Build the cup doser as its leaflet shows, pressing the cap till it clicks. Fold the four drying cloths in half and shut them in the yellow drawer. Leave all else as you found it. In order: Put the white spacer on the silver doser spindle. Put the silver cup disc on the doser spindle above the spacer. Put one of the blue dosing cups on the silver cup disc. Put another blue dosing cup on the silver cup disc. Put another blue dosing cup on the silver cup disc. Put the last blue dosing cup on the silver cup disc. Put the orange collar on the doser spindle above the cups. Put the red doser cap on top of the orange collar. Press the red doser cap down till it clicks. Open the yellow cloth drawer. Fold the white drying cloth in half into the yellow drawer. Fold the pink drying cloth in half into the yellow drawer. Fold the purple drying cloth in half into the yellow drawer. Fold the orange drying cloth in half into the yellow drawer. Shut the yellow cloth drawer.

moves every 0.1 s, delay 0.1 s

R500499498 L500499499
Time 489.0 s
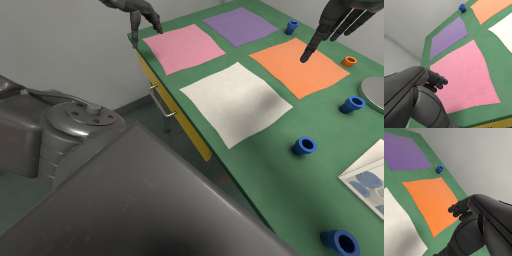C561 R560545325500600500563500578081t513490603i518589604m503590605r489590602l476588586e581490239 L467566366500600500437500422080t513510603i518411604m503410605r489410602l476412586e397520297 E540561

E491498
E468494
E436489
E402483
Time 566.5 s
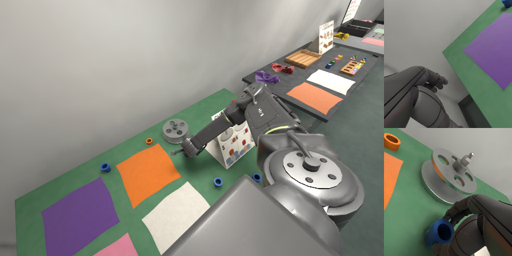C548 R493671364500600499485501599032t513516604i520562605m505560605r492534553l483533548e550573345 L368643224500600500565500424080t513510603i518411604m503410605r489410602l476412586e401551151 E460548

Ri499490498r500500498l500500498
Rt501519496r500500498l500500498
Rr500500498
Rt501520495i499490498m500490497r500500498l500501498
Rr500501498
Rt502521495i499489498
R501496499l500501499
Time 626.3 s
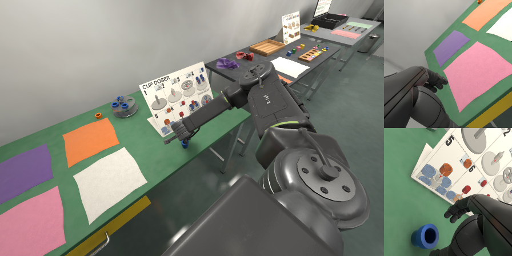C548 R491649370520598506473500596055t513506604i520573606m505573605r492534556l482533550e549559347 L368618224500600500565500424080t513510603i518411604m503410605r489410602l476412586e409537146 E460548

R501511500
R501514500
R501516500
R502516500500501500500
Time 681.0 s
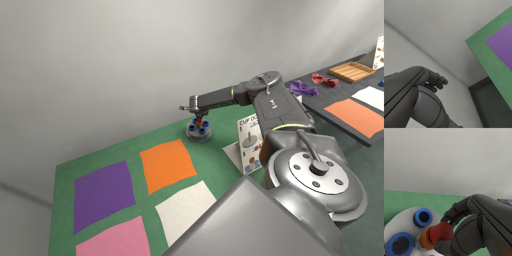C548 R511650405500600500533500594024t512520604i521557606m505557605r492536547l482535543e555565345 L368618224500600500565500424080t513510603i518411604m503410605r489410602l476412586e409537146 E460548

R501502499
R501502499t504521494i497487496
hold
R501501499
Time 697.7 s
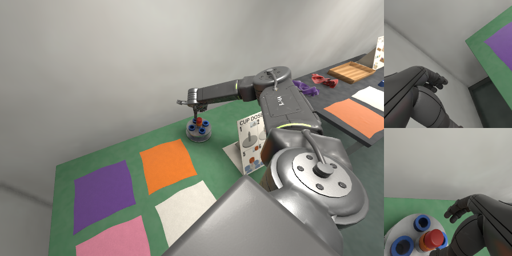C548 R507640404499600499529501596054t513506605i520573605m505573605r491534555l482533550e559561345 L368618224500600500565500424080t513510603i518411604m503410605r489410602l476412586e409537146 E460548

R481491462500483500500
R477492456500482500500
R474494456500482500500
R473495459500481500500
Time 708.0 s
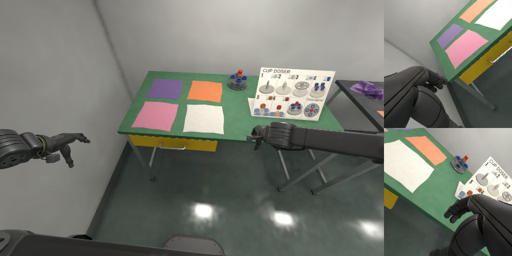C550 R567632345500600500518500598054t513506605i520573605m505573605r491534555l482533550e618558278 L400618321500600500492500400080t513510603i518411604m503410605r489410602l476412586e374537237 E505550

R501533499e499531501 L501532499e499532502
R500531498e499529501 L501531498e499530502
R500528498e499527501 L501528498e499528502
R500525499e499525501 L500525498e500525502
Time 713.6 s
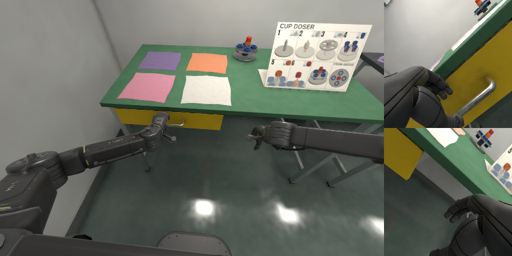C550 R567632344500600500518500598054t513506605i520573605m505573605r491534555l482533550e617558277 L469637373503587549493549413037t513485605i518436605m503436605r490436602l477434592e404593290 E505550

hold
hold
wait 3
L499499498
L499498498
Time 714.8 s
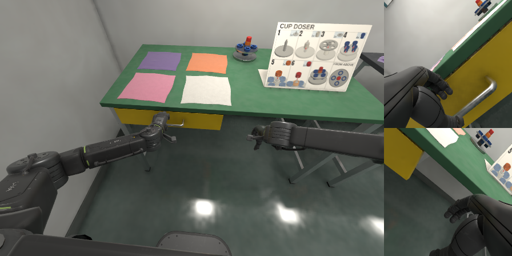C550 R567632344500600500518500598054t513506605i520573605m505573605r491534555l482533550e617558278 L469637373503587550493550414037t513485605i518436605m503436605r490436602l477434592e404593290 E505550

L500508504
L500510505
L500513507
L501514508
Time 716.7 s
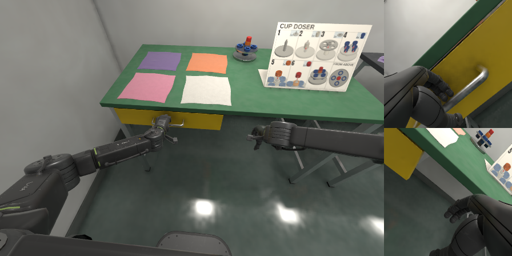C550 R567632344500600500518500598054t513506605i520573605m505573605r491534555l482533550e617558278 L470646379504587550494550414029t513482605i518440605m503440605r490440602l477437592e409597291 E505550

Lt500496500i500506500m500505500r500505500l500505500
Lt499495500i500506500m500505500r500505500l500505500
Li500506500m500505500r500505500l500506500
Lt500495500i500506500m500505500r500505500l500506500
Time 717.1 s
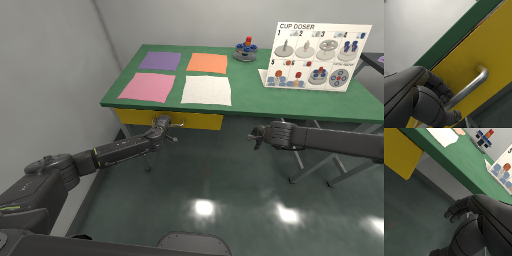C550 R567632344500600500518500598054t513506605i520573605m505573605r491534555l482533550e617558278 L470646379504587550494550414016t513476605i518449606m503447605r490447602l477444592e409597291 E505550

Lt500495500i500502500m500505500r500505500l500506500
Lt500495500i500501499m500506500r500501500l500506500
Lt500495500m500501500r500500499l500506500
Lt501494498i500506498m500503498r500503499l501506500
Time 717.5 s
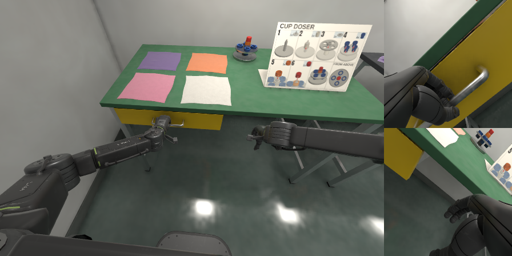C550 R567632344500600500518500598054t513506605i520573605m505573605r491534555l482533550e617558277 L470646379504587550494550414007t513471605i518451606m503452606r489450603l476451592e409597291 E505550

Lt502481492i499514495m500506496r500504498l501502499
Lt504470484i498520492m501510495r501505498l501504499
Lt505466481i498520491m501510495r501506498
Lm500510495r501505498l501503499
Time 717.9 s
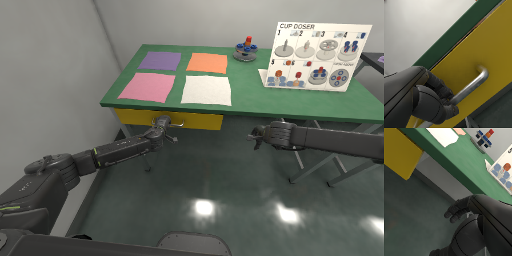C550 R567632344500600500518500598054t513506605i520573605m505573605r491534555l482533550e617558277 L470646379504587550493550414003t513469604i518454605m503453605r489451602l476454592e409597291 E505550

Lt504467481l501504499
Lm500509496
Lr500504499
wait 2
L500498497
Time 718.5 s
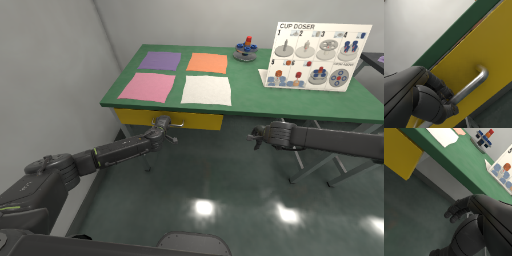C550 R567632344500600500518500598054t513506605i520573605m505573605r491534555l482533550e617558277 L470646379503587550493550414001t513468604i518455605m502454605r489452602l476454592e409597291 E505550

L499498495
L499498493
L499498491
L499498491
L499498490
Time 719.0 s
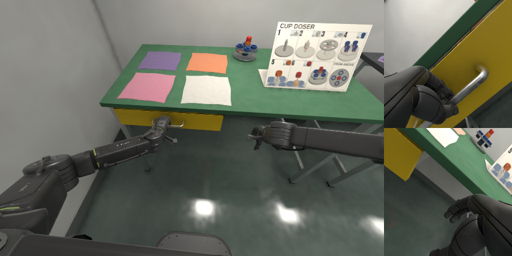C550 R567632344500600500518500598054t513506605i520573605m505573605r491534555l482533550e617558277 L469646377504587550493550414001t513468604i518455605m502454605r489452602l476454592e409597290 E505550

L499498490
L499498491
L499498491
L499498491e496498499
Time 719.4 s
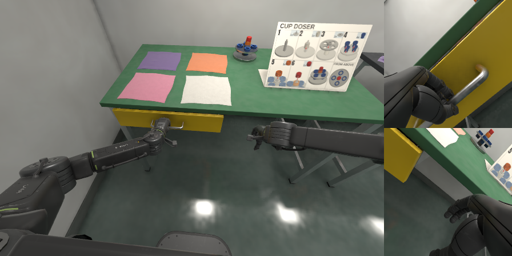C550 R567632344500600500518500598054t513506605i520573605m505573605r491534555l482533550e617558277 L469646374504587550493550414001t513468604i518455605m502454605r489452602l476454592e407598289 E505550

L499498492
hold
Lr501505498l502505498
hold
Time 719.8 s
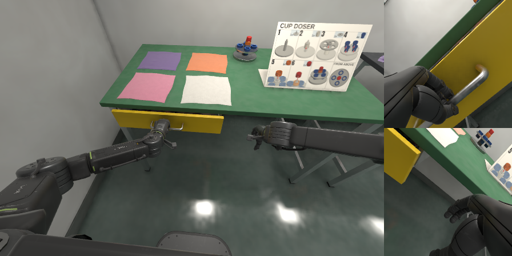C550 R567632344500600500518500598054t513506605i520573605m505573605r491534555l482533550e617557277 L469646372504587550493550414001t513468604i518455605m502454605r489452602l476454592e406597288 E505550

hold
L499498495
L499498492
L499498487
L498498484
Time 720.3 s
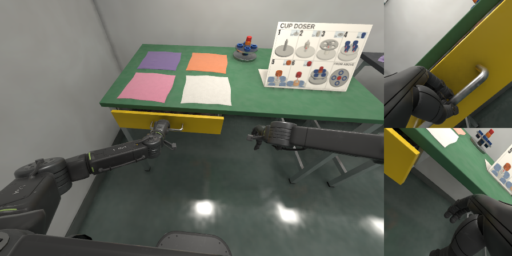C550 R567632344500600500518500598054t513506605i520573605m505573605r491534555l482533550e617557277 L469646371504587550493550414001t513469604i518455605m502455605r490452602l476454592e406597288 E505550

L498498481
L498498478
L498498477
L498498476
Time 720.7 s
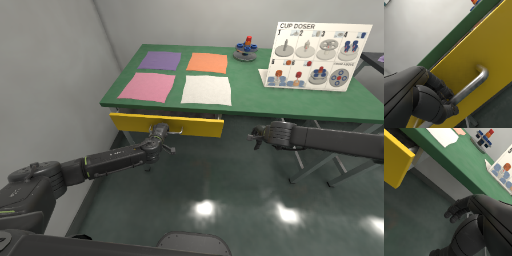C550 R567632344500600500518500598054t513506605i520573605m505573605r491534555l482533550e617557277 L469646365504587550493550414001t513469604i518455605m502455605r490452602l476455592e403597285 E505550

L498498475
L498498475e491498492
L498498476r500504499
L498498476
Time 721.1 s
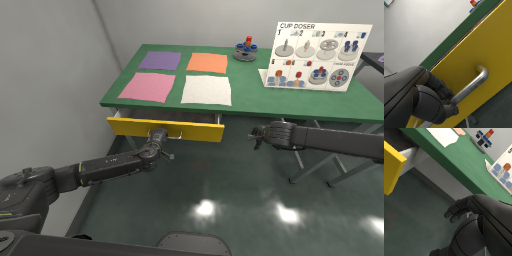C550 R567632344500600500518500598054t513506605i520573605m505573605r491534555l482533550e618557277 L468646358504587550493550414001t513469604i518455605m502455605r490452602l476455592e400598282 E505550

L497498476
L497498475
L497498475
L498498476
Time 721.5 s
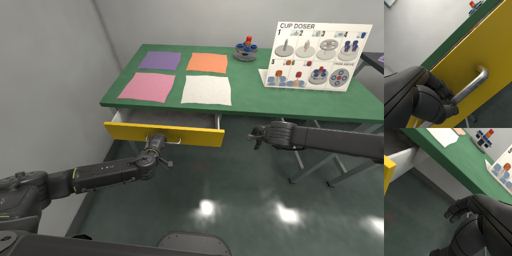C550 R567632344500600500518500598054t513506605i520573605m505573605r491534555l482533550e617557277 L467646350504587550493550414001t513469604i518455605m502455605r489452602l476455592e398597278 E505550

L498498476
L498498476
L497498476
L497498476e494497492
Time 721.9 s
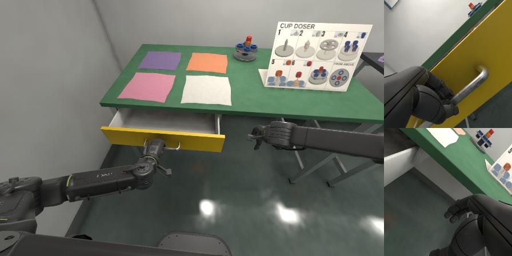C550 R567632344500600500518500598054t513506605i520573605m505573605r491534555l482533550e618557277 L467646343504587550493550414001t513469604i518455605m502455605r489452602l476455592e396597275 E505550

L497498476e494497493
L497498476
L498498478
L498498480
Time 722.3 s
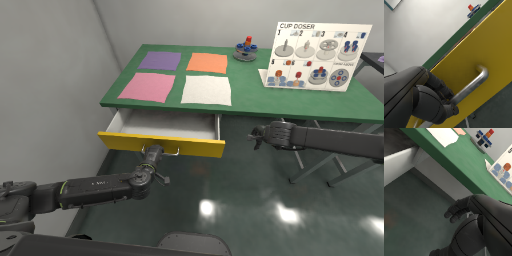C550 R567632344500600500518500598054t513506605i520573605m505573605r491534555l482533550e617557277 L466646336504586550493550414001t513469604i518455605m502455605r489452602l476455592e393597272 E505550

L498498484
L498498487
hold
hold
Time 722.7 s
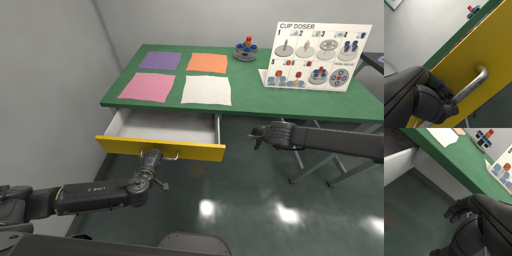C550 R567632344500600500518500598054t513506605i520573605m505573605r491534555l482533550e617557277 L466646331504587550493550414001t513469604i518455605m502455605r489452602l476455592e392597270 E505550

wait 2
L499498497t503467480m502509495r501505498l501505498
L499498495
L499498492
L499498491m500507496
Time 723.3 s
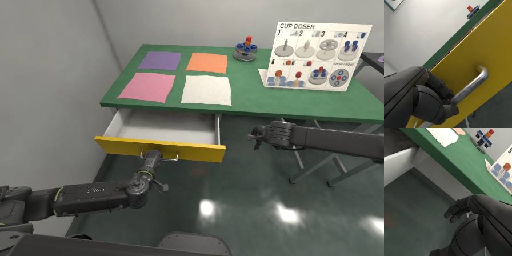C550 R567632344500600500518500598054t513506605i520573605m505573605r491534555l482533550e617557277 L466646330504587550493550414001t513469604i518455605m504455605r490453602l476455592e392597269 E505550

L499498490
L499498491
L499498491
L499498491
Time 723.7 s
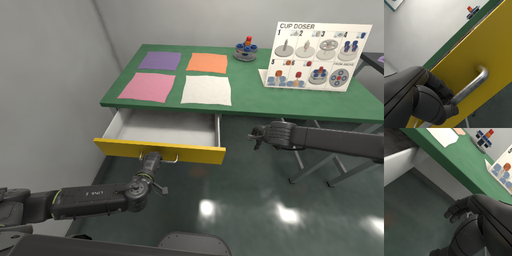C550 R567632344500600500518500598054t513506605i520573605m505573605r491534555l482533550e617557277 L465646328504587550493550414001t513469604i518455605m504455605r490453602l476455592e391597268 E505550

L499498491
L499498490
L499498490
L499498490
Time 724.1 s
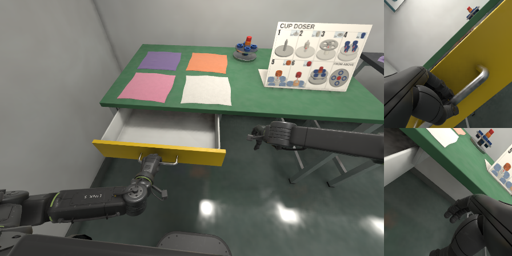C550 R567632344500600500518500598054t513506605i520573605m505573605r491534555l482533550e617557277 L465646325504587550493550414001t513469604i518455605m504455605r490453602l476455592e391597267 E505550

L499498491
L499498491e498502492
L499498491e498503489
L499498490e498504488
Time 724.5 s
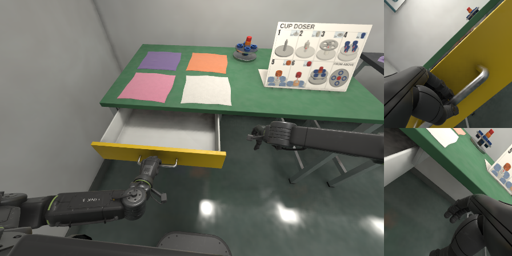C550 R567632344500600500518500598054t513506605i520573605m505573605r491534555l482533550e617557277 L465646323504587550493550414001t513469604i518455605m504455605r490453602l476455592e391597266 E505550

L499498490e498503489
L499498490i498517492m500506497r500504499l502505498e498503490
L499498491e499503490
L499498491e499503490
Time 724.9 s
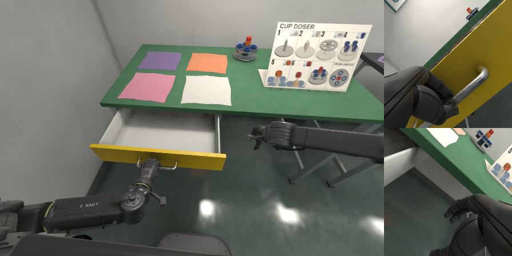C550 R567632344500600500518500598054t513506605i520573605m505573605r491534555l482533550e617558278 L465646320504587550493550414001t513469604i518455605m504455605r490453602l476455592e390599262 E505550

L498498491e499502490
L498498491m500507496r501505498e499502489
L498498491e499502489
L498498491e499503489
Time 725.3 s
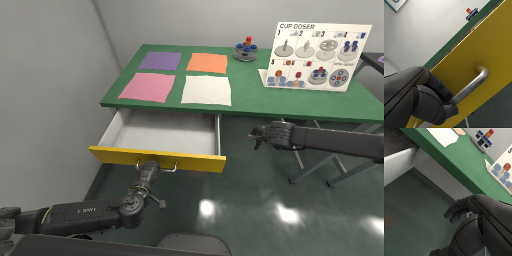C550 R567632344500600500518500598054t513506605i520573605m505573605r491534555l482533550e617558277 L465646318504587550493550414001t513469604i517455605m504455605r489453603l476455592e390599258 E505550

L498498490e499502490
L498498490e499502490
L498498491e499501491
L498498491
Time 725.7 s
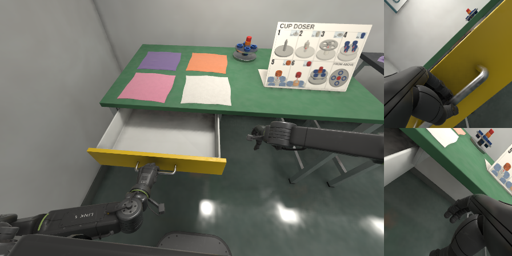C550 R567632344500600500518500598054t513506605i520573605m505573605r491534555l482533550e617558278 L464646315504587550493550414001t513469604i517455605m503455605r489453603l476455592e389600255 E505550

L498498491
L498498490
L498498491e499501490
L498498491e499502488
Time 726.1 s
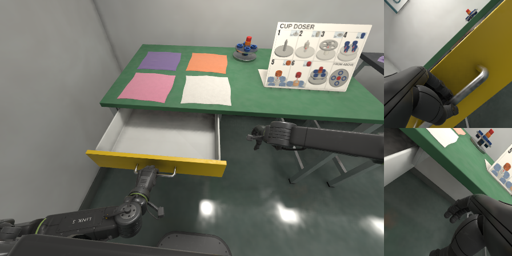C550 R567632344500600500518500598054t513506605i520573605m505573605r491534555l482533550e617558278 L464646313504587550493550414001t513469604i517455605m503455605r489453603l476455592e389600253 E505550

L498498491e499502488
L498498490
L498498491
L498498491
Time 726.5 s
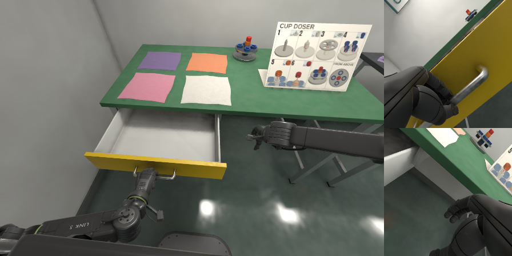C550 R567632344500600500518500598054t513506605i520573605m505573605r491534555l482533550e617558278 L464646310504587550493550414001t513469604i517455605m503455605r489453603l476455592e389601249 E505550

L498498491e499500491
L498498490e500500488
L498498490e500500488
L498498491
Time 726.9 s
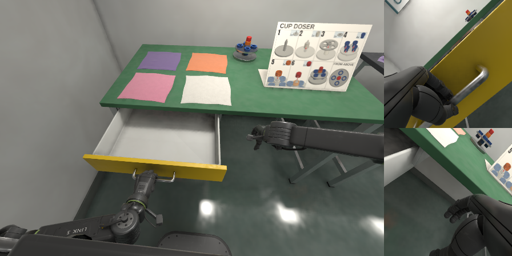C550 R567632344500600500518500598054t513506605i520573605m505573605r491534555l482533550e617558278 L464646308504587550493550414001t513469604i517455605m503455605r489453603l476455592e389601247 E505550

L498498491
L498498491
L498498492e499500492
hold
